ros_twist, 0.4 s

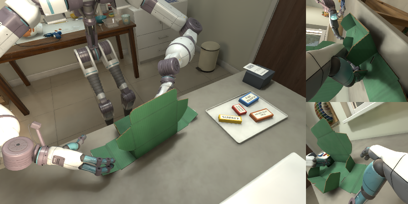R 673 -296 841, -19 81 -56, 97 25 4, 119, tips 22 -36 139, 29 150 139, 5 151 140. L 721 32 821, 73 2 -68, -4 100 -1, 0, tips 21 -47 152, 30 -64 154, 6 -67 154. Base. Camera 1101 -299 1420, -61 39 -69, 58 82 -5

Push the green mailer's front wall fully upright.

right_twist: {linear: {x: 0.025, y: 0.058, z: -0.023}, angular: {x: 0.01, y: -0.02, z: 0.00}}
right_gripper: {position: 0.119}
right_thumb: {thumb_x: 0.000, thumb_y: -0.007, thumb_z: -0.010}
right_index: {index_x: 0.000, index_y: 0.012, index_z: -0.009}
right_middle: {middle_x: 0.000, middle_y: 0.012, middle_z: -0.008}
left_twist: {linear: {x: 0.000, y: 0.000, z: 0.000}, angular: {x: 0.00, y: 0.00, z: 0.00}}
left_gripper: {position: 0.000}
left_thumb: {thumb_x: 0.000, thumb_y: 0.000, thumb_z: 0.000}
left_index: {index_x: 0.000, index_y: 0.000, index_z: 0.000}
left_middle: {middle_x: 0.000, middle_y: 0.000, middle_z: 0.000}
cmd_vel: {linear: {x: 0.000, y: 0.000}, angular: {z: 0.000}}
